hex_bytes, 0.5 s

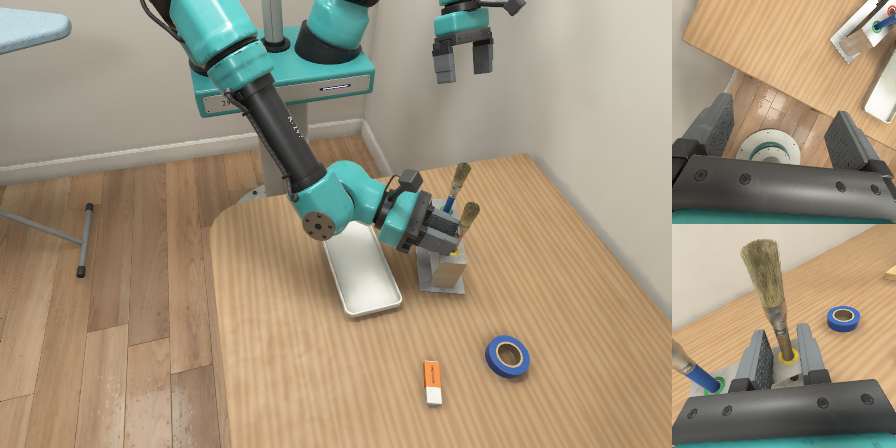R 205 497 378, 92 12 -37, -38 0 -93, 28. L 269 402 707, 23 84 -49, -83 -9 -55, 94. Camera 1390, 4 78 62, 100 -5 0

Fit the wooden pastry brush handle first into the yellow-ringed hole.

87E7AA40D80F7F67F30F3801800800800800800000
